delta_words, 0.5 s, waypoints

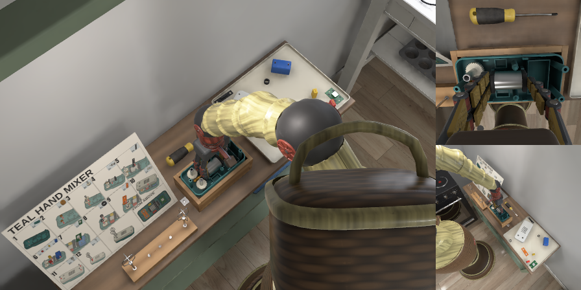R -25 1314 535, 0 100 0, 75 0 66, 65. Base. Camera 1439, -1 91 41, 100 1 0

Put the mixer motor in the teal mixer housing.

R down 3 tipaway 0 close 8 B500500500
